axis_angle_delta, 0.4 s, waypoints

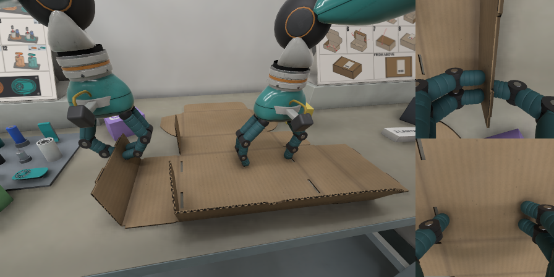R 493 -125 18, 1 2 -100, -15 99 2, 82, tips 0 -51 145, 12 49 146, -12 48 146. L 457 153 44, 2 -7 -100, -13 99 -7, 1, tips 0 11 129, 12 -7 130, -12 -7 130. Base. Head 0 33. Camera 196 0 252, 84 0 -55, 0 -100 0

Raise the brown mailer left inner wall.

right position: -0.3 -0.1 -1.0; rotation: -0.91 0.26 0.33 1.3; gripper: 6.7; thumb: 0.0 0.4 0.0; index: 0.0 -0.1 0.1; middle: 0.0 0.1 0.0
left position: 0.1 0.0 0.0; rotation: 0.72 0.54 0.43 0.4; gripper: 0.1; thumb: 0.0 -1.6 -1.2; index: 0.0 1.4 -0.9; middle: 0.0 1.4 -0.8
base: 0.0 0.0 0.0
head: -0.4 -0.7
